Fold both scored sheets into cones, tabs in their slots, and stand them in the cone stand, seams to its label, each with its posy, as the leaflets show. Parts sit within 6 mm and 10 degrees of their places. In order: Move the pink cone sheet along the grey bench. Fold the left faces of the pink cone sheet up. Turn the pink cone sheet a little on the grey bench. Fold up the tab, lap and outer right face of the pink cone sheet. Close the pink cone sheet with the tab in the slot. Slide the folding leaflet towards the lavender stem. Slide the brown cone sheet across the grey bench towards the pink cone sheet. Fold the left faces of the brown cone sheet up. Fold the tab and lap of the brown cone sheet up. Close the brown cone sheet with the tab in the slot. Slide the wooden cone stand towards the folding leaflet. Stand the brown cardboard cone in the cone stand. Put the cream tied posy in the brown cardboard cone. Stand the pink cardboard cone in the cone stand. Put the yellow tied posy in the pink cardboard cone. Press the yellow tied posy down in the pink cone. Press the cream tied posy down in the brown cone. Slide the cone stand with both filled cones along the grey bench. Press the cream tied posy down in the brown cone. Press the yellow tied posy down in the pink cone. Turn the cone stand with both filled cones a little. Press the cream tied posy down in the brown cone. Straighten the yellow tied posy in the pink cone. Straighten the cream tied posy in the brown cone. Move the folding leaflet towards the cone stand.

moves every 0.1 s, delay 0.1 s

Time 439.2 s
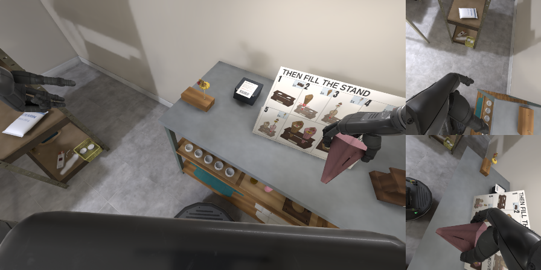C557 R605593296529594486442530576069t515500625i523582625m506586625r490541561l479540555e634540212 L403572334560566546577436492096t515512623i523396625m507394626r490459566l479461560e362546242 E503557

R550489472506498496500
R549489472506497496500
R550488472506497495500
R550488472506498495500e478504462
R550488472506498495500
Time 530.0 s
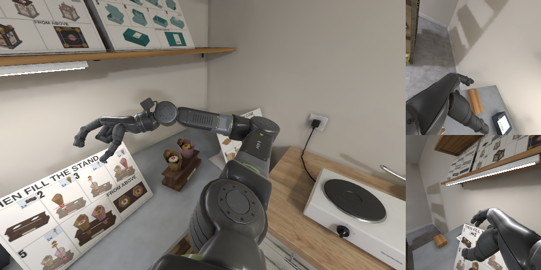C531 R425561333448557437415459533063t515508625i524585625m506585625r490541566l478539560e546563355 L357581188454532583579472555096t515512623i523396625m507394626r490459566l479461560e447602114 E424531

L499520455503485507500e540538514
L503524447501483506500e544535514
L508527439499481504500e549530514
L514529434497480503500
L521530430494479502500
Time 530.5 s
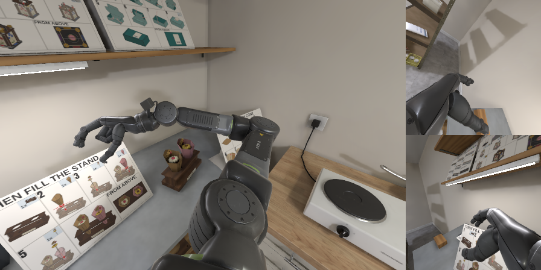C531 R425561333448557437415459533063t515508625i524585625m506585625r490541566l478539560e546563355 L358592162430524567563478574096t515512623i523396625m507394626r490459566l479461560e471618120 E424531

L528531428492478500500
L534529427490478498500
L540525429489479497500e552503513
L547523430489479496500e553498513
L552519435491479496500e552496516
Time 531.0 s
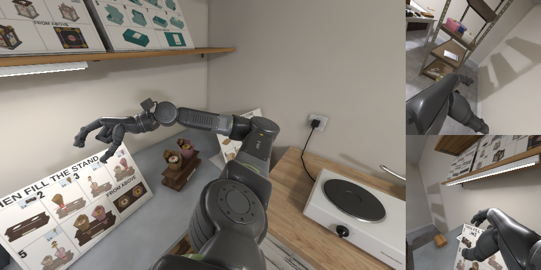C531 R425561333448557437415459533063t515508625i524585625m506585625r490541566l478539560e546563355 L374606123412533533532492594096t515512623i523396625m507394626r490459566l479461560e498621126 E424531

L558515440494479495500e550494519
L561510447497479496500e547492521
L562506453499479498500e543491523
L560502460500479499500e539490523
L556499467501481499500e534489522
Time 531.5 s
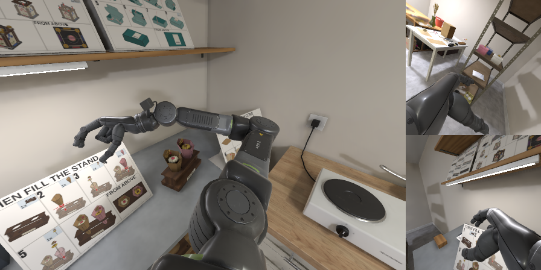C531 R425561333448557437415459533063t515508625i524585625m506585625r490541566l478539560e545563355 L405612093409540496496499600096t515512623i523396625m507394626r490459566l479461560e522617136 E424531

L550497473501483500500e529488520
L543495479500486500500e524489518
L536494483499488500500e520490515
L528495487499491500500e515492512
L519496491499494500500e511494509
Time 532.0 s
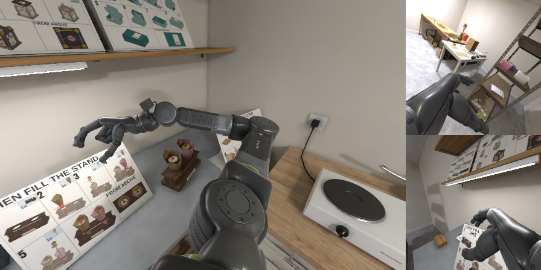C531 R425561333448557437415459533063t515508625i524585625m506585625r490541566l478539560e545563355 L428610080413541473470500595096t515512623i523396625m507394626r490459566l479461560e534611144 E424531

L511497495500496500500
L504499498
hold
hold
hold
hold
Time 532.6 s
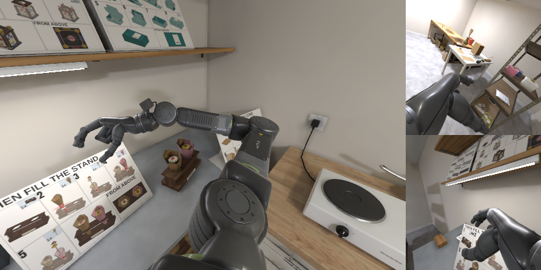C531 R425561333448557437415459533063t515508625i524585625m506585625r490541566l478539560e545563355 L433609078414541469466500594096t515512623i523396625m507394626r490459566l479461560e535611146 E424531

L498500499
L497501499
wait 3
B500500499
B499500495
B498499489
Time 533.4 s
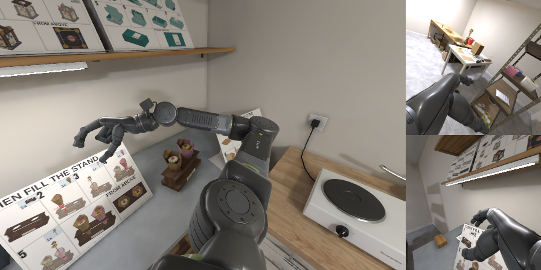C531 R425561333448557437415459533063t515508625i524585625m506585625r490541566l478539560e546563355 L433610078414541469466500594096t515512623i523396625m507394626r490459566l479461560e535611145 E424531

B497499482
B496499475
B494499467
B493498461
B493498455
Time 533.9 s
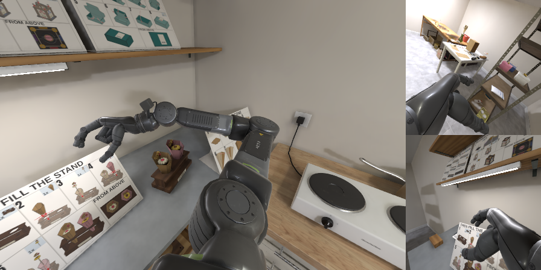C531 R425562333448557437415459533063t515508625i524585625m506585625r490541566l478539560e548563354 L433610078414541469466500594096t515512623i523396625m507394626r490459566l479461560e534611145 E424531

B492498448
B490498444
B489497438
B489497434
B488497429
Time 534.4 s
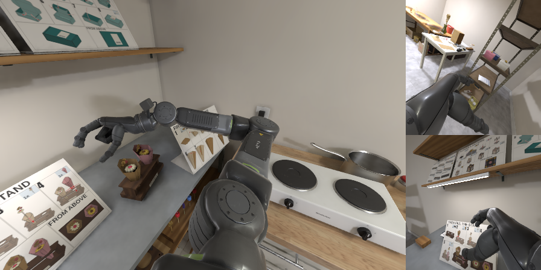C531 R425561333448557437415459533063t515508625i524585625m506585625r490541566l478539560e550563353 L433610078414541469466500594096t515512623i523396625m507394626r490459566l479461560e533611144 E424531

B487497426
B487497423
B487497420
B486497420
L498500499 B486497416
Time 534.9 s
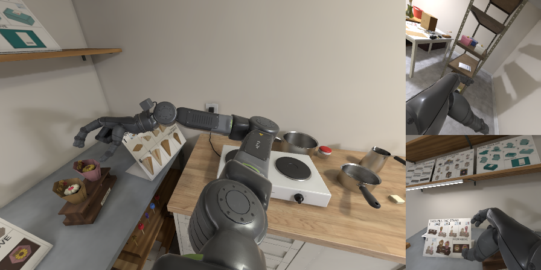C531 R425561333448557437415459533063t515508625i524585625m506585625r490541566l478539560e550563353 L433610078414541469466500594096t515512623i523396625m507394626r490459566l479461560e533611144 E424531

B486497415
B486497417
B486497418
B486497418
B486497421
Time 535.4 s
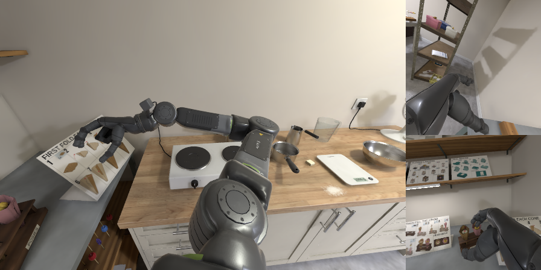C531 R425561333448557437415459533063t515508625i524585625m506585625r490541566l478539560e550563353 L433609078414541469466500594096t515512623i523396625m507394626r490459566l479461560e533611144 E424531

B487497423
B488497426
B488497429
B488497433
B489498438
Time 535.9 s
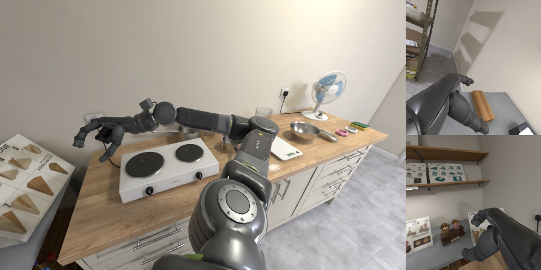C531 R425561333448557437415459533063t515508625i524585625m506585625r490541566l478539560e549563354 L433610078414541469466500594096t515512623i523396625m507394626r490459566l479461560e533611144 E424531

B491498443
B492498447
B492498454
B493498460
B494498466
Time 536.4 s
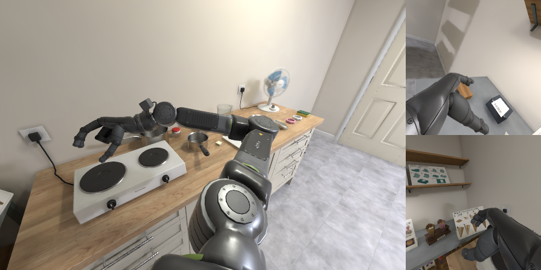C531 R425561334448557437415459533063t515508625i524585625m506585625r490541566l478539560e547563354 L433610078414541469466500594096t515512623i523396625m507394626r490459566l479461560e534611145 E424531

B496498473
B497499480
B498500487
B499500494
B500500495
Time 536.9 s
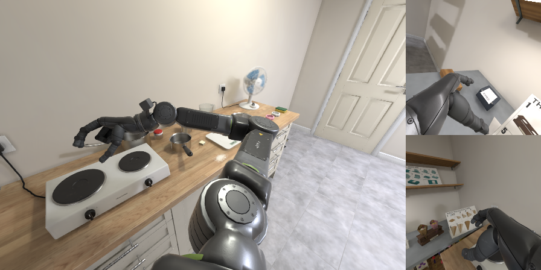C531 R425561334448557437415459533063t515508625i524585625m506585625r490541566l478539560e545563355 L432610078414541469466500594096t515512623i523396625m507394626r490459566l479461560e534611145 E424531

B501501488
B501502477
B502503466
B503504456
B503505448
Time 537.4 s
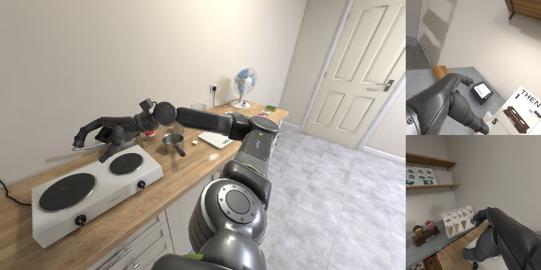C531 R425561333448557437415459533063t515508625i524585625m506585625r490541566l478539560e547563353 L433609078414540469466500594096t515512623i523396625m507394626r490459566l479461560e533611144 E424531

B503506441
B504506433
B505506428
B505507424
B505507422
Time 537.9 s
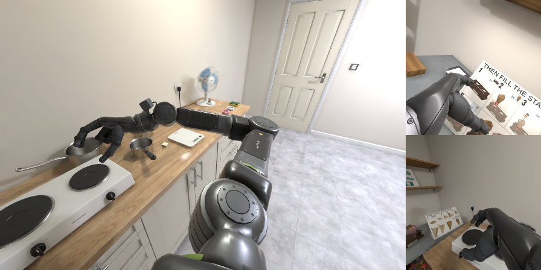C531 R425561334448557437415459533063t515508625i524585625m506585625r490541566l478539560e548563353 L433610078414541469466500594096t515512623i523396625m507394626r490459566l479461560e532611144 E424531

B505507420
B505507422
B505507425
B505506429
B504506433
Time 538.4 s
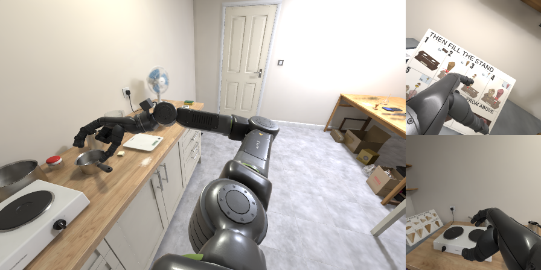C531 R425561334448557437415459533063t515508625i524585625m506585625r490541566l478539560e548563354 L433610078414541469466500594096t515512623i523396625m507394626r490459566l479461560e532611144 E424531

B504506438
B503505447
B503504455
B502503464
B502502475
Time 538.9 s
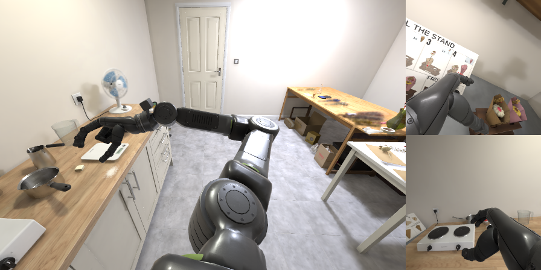C531 R425561334448557437415459533063t515508625i524585625m506585625r490541566l478539560e547563355 L433610078414541469466500594096t515512623i523396625m507394626r490459566l479461560e534611145 E424531

B501501484
hold
hold
hold
hold
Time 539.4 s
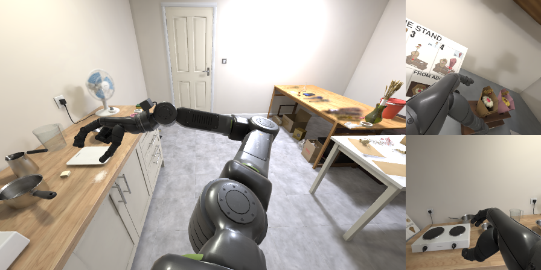C531 R425561333448557437415459533063t515508625i524585625m506585625r490541566l478539560e545563355 L433610078414541469466500594096t515512623i523396625m507394626r490459566l479461560e535611145 E424531

hold
hold
E502500
E514500
E533501
E557502
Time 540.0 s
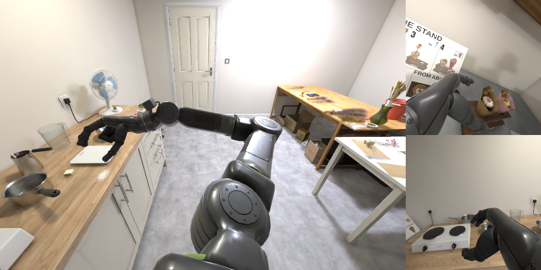C531 R430561337445557440417459537063t515508625i524585625m506585625r490541566l478539560e552563352 L425610082413541473471500596096t515512623i523396625m507394626r490459566l479461560e530611144 E427531

E581503
E604503
E625504
E644505
E658505
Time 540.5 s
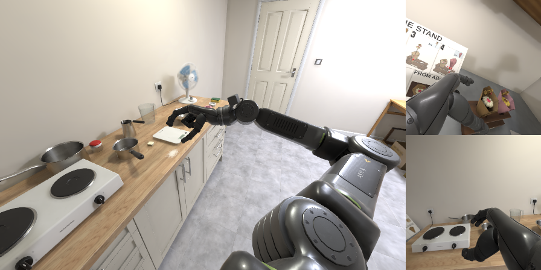C532 R501561357421557479450459576063t515508625i524585625m506585625r490541566l478539560e611562304 L358609145412541525527500596096t515512623i523396625m507394626r490459566l479461560e480610140 E460533

E668505
E677506
E680506
E678506
E674506
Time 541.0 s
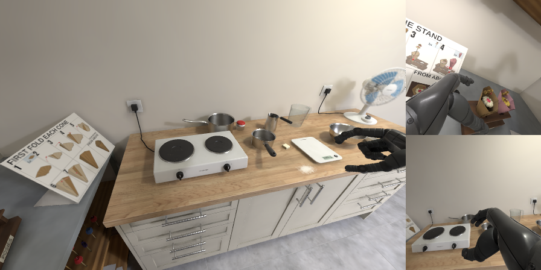C534 R606560301437557553533459585063t515508625i524585625m506585625r490541566l478539560e627561180 L351608295469541586594500533096t515512623i523396625m507394626r490459566l479461560e417610193 E514534

E664506
E651505
E635504
E615504
E594503
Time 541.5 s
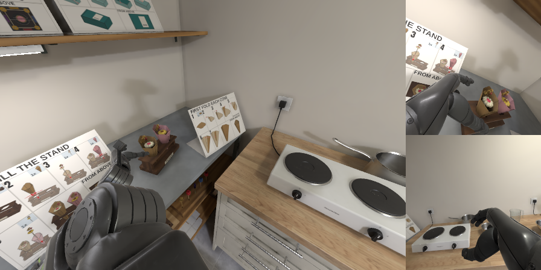C536 R626560201495557582585459534063t515508625i524585625m506585625r490541566l478539560e553561103 L446608382541541581589500455096t515512623i523396625m507394626r490459566l479461560e418609263 E561536

E570502
E544501
hold
hold
hold
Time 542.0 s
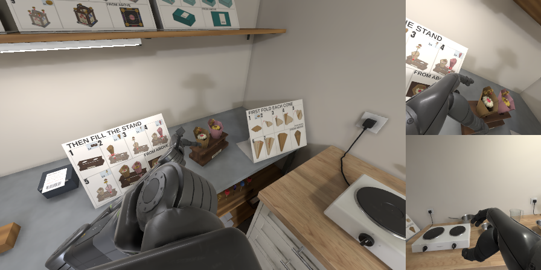C536 R615560170516557580590459512063t515508625i524585625m506585625r490541566l478539560e520561094 L487608391561541568575500434096t515512623i523396625m507394626r490459566l479461560e429609283 E575536

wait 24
R501500501
R501504501e497500500 L501504501e518524491
R501512501e496503500 L501512501e538549485
R502521501e496509500 L501521501e548560484
R502527501e496513500 L501527501e549557486
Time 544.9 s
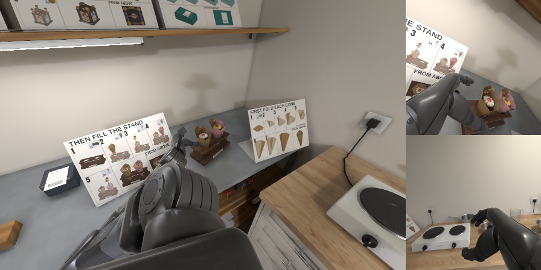C536 R615560169516558580590459511063t515508625i524585625m506585625r490541566l478539560e519559093 L487608391561541568575500433096t515512623i523396625m507394626r490459566l479461560e441621279 E575536

R501527502e497516500 L501527501e543549490
R501525502e497518501 L501525501e535541494
R501521502e498518501 L501521501e527535497
R501521501e498518501 L501522501e529535498
R501518501e497519501 L501519501e530535501
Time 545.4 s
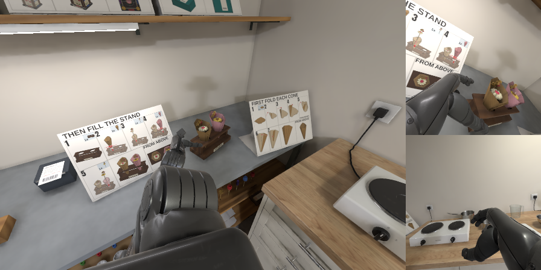C536 R613561169516557580590459512063t515508625i524585625m506585625r490541566l478539560e516556093 L485609390561541568575500433096t515512623i523396625m507394626r490459566l479461560e457631275 E575536

R501511501e498516501 L501512501e528530505
R500503501 Le521518505
hold
hold
hold
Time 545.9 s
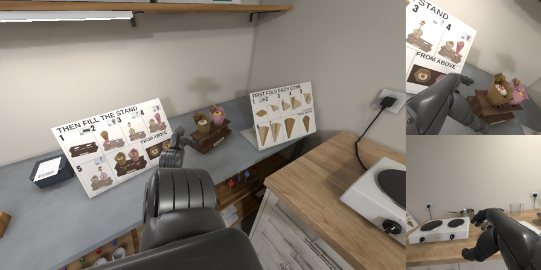C537 R611559169516557580590459511063t515508625i524585625m506585625r490541566l478539560e514554093 L483607390561541568575500433096t515512623i523396625m507394626r490459566l479461560e464633276 E575536

hold
hold
L499507504e492497496
L497514507e484494494
L496522510e478491493
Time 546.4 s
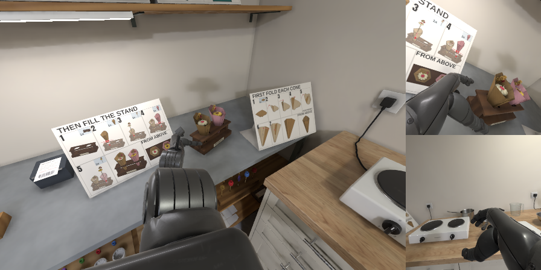C537 R611559169516557580590459511063t515508625i524585625m506585625r490541566l478539560e514554093 L482610391561541568575500434096t515512623i523396625m507394626r490459566l479461560e462632275 E575536

L496526512e477490495
L499526513e482492499
L503522513e489495503
L506516511e495498505
L507511508e497499505
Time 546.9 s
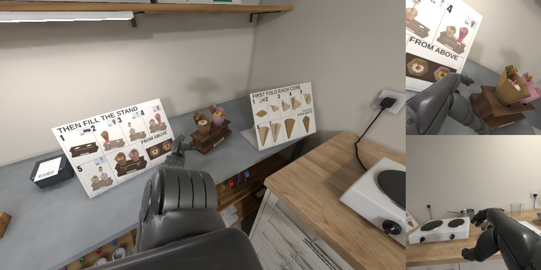C537 R611559169516557580590459511063t515508625i524585625m506585625r490541566l478539560e514554093 L483621396561541568575500433096t515512623i523396625m507394626r490459566l479461560e455629276 E575536

L505506505e498500503
Le499500501
hold
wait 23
R501498501 L501501501
R501494501e498494500 Le501496497
